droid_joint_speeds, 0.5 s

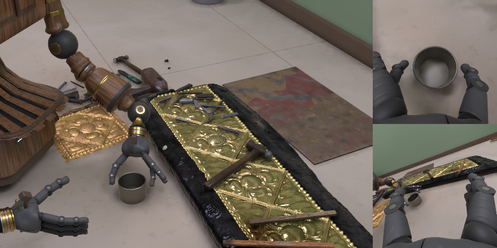R joints -9 32 68 135 -62 -13, 492 -334 251, 66 75 -8, 71 -66 -25, 126, tips 0 -75 145, 23 74 147, 0 74 147, -23 74 147. L joints 8 -5 51 57 -57 -15, 482 13 58, 22 -76 -62, -96 -28 0, 112, tips 0 66 146, 23 -102 129, 0 -63 147, -23 -102 129. Torso joints 239. Camera 1115 -1171 1136, -30 79 -54, 94 35 0

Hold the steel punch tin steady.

[-0.01, -0.02, 0.02, -0.04, 0.01, 0.00, 0.00, 0.000, 0.000, 0.000, 0.000, 0.000, 0.000, 0.000, 0.000, 0.000, 0.000, 0.000, 0.000, -0.30, 0.21, 0.97, -0.13, -0.51, 0.45, 0.38, 0.000, -0.021, 0.000, 0.000, 0.000, 0.000, 0.000, 0.042, -0.009, 0.000, 0.000, 0.000, 0.000]
